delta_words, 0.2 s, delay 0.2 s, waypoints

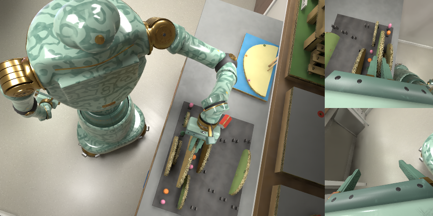R -503 1455 619, -11 53 84, 87 47 -18, 110. L 223 927 189, -16 85 -50, -95 0 31, 11. Base. Camera 1945, 11 93 35, 99 -11 0

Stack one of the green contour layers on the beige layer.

R left 1 L right 24 up 91 away 25 tipnear 9 cw 5 tipright 2 close 3 B500500499
